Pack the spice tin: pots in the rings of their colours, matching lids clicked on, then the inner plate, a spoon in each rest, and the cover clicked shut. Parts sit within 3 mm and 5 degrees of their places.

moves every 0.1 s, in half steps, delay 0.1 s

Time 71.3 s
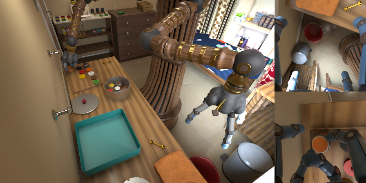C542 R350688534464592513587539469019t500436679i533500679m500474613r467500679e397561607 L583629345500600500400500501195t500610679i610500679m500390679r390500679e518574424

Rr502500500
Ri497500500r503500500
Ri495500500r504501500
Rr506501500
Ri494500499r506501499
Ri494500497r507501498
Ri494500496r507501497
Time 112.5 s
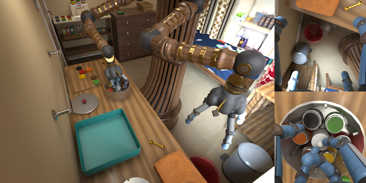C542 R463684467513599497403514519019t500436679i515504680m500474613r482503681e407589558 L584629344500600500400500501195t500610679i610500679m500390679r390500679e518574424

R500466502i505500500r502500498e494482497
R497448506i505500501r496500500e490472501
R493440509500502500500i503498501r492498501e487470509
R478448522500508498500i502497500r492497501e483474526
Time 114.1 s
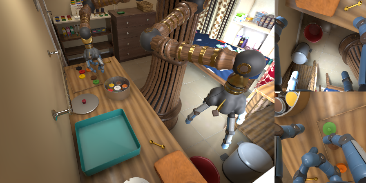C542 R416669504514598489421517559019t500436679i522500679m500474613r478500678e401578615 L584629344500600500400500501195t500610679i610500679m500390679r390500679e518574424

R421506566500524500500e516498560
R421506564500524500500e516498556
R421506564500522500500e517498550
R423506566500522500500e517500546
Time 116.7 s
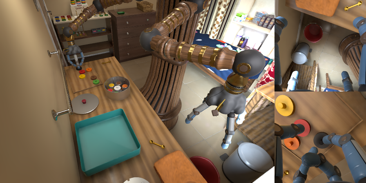C542 R365686544508598483459519589019t500436679i522500679m500474613r478500678e413584641 L583629345500600500400500501195t500610679i610500679m500390679r390500679e518574424

R502520502
R502520500
R502514500
hold
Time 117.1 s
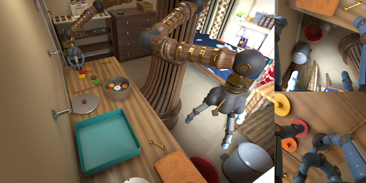C542 R365690544508598483459519589019t500436679i522500679m500474613r478500678e413587640 L583629345500600500400500501195t500610679i610500679m500390679r390500679e518574424

R504500500
hold
hold
Ri492500500r508500500
hold
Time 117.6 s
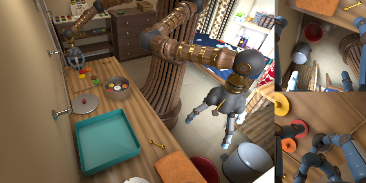C542 R365690544508598483459519589019t500436679i522500679m500474613r478500678e413587640 L583629345500600500400500501195t500610679i610500679m500390679r390500679e518574424

Ri494500500
Rr503500500
Ri499500499
Ri498500499r502500500
Ri497500498r503500499
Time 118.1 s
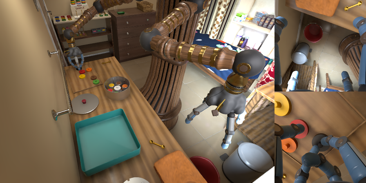C542 R365690544508598483459519589019t500436679i516500679m500474613r485500679e413587640 L583629345500600500400500501195t500610679i610500679m500390679r390500679e518574424

Ri496500498
Ri495500498r504500498
hold
Ri495500498
Rr504500497
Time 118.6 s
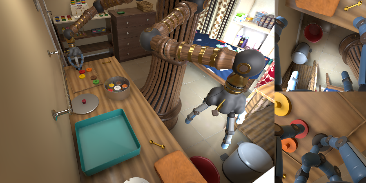C542 R365690544508598483459519589019t500436679i515500679m500474613r485500679e413587640 L583629345500600500400500501195t500610679i610500679m500390679r390500679e518574424

R502496500
R502484500
R502468500e492480499
R502452500e492472503
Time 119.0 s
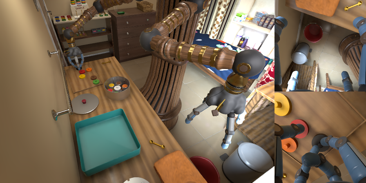C542 R365688544508598483459519589019t500436679i515500679m500474613r485500678e413585641 L583629345500600500400500501195t500610679i610500679m500390679r390500679e518574424

R502442500e493472505
R502450500e494480501
R502464500e494484499
R502482500e494492495
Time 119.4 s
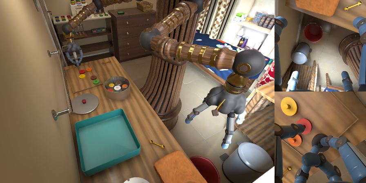C542 R365679544508598483459519589019t500436679i515500679m500474613r485500678e412580643 L583629345500600500400500501195t500610679i610500679m500390679r390500679e518574424

Re497498494
hold
hold
R513488491
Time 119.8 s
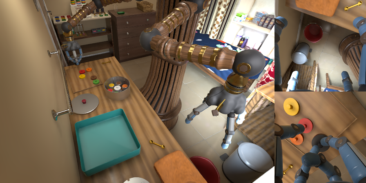C542 R365677544508598483459519589019t500436679i515500679m500474613r485500678e412579643 L583629345500600500400500501195t500610679i610500679m500390679r390500679e518574424

R526478481500498500500
R548478467500494500500e491490489
R565482453500490500500e488494481
R579484442500488498500e485500470
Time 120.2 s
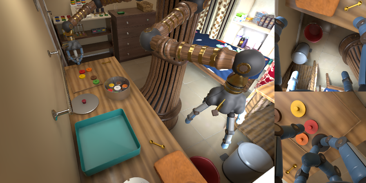C542 R373673539508598483456519588019t500436679i515500679m500474613r485500678e411577642 L583629345500600500400500501195t500610679i610500679m500390679r390500679e518574424

R583486436500488498500e484506464
R585488435500488500500e482506460
R587490435500488500500e481504456
R587490435498488500500e481506450
